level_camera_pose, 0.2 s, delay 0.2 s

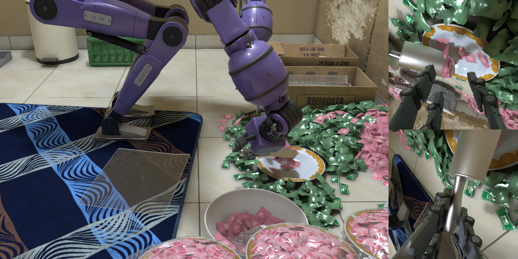R 155 622 1030, -27 76 59, 18 64 -75, 19. L 273 607 1190, 25 72 -65, 41 53 74, 50. Camera 745, 0 47 88, 100 0 0
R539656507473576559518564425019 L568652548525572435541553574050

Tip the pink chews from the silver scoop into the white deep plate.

R539655507473576559518564425000 L568654545527568432561543567050
